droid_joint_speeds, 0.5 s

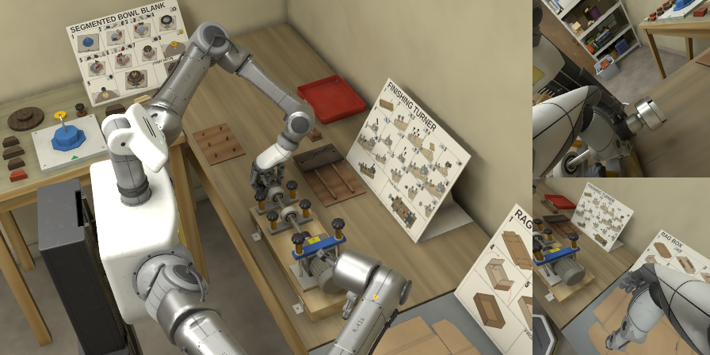R joints 55 91 -45 118 -80 62 -159, 477 -263 247, -22 12 -97, 89 43 -14, 89, tips 10 -2 134, 25 104 136, 6 104 135, -12 104 131. L joints 92 75 -120 103 -55 79 34, 415 345 91, 0 0 -100, 99 13 0, 39, tips 14 -22 134, 27 -77 135, 7 -77 136, -11 -47 60. Torso joints 711. Base. Camera 127 -1173 1492, 14 73 -66, 96 -26 -9

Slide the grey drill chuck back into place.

[0.00, 0.00, 0.00, 0.00, 0.00, 0.00, 0.00, 0.14, 0.000, 0.000, 0.000, 0.000, 0.000, 0.000, 0.000, 0.000, 0.000, 0.000, 0.000, 0.000, 0.10, 0.07, 0.04, 0.05, 0.03, 0.12, 0.03, 0.42, -0.003, 0.021, 0.000, -0.002, -0.024, 0.000, 0.000, -0.028, -0.001, 0.000, 0.002, 0.012, 0.000, 0.000, 0.000, 0.000]
